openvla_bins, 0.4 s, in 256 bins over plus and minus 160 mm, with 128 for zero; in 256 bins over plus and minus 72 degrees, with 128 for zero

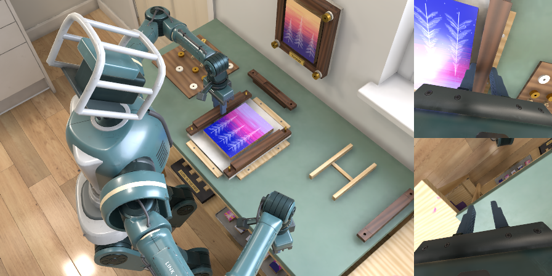R 178 280 1191, 6 58 81, -26 -77 58, 33. L 44 -107 1562, 7 59 80, -60 -62 50, 29. Base. Camera 1261, -7 -59 -81

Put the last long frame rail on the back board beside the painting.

128 128 128 128 128 128 77 129 135 139 128 128 128 46 128 128 128
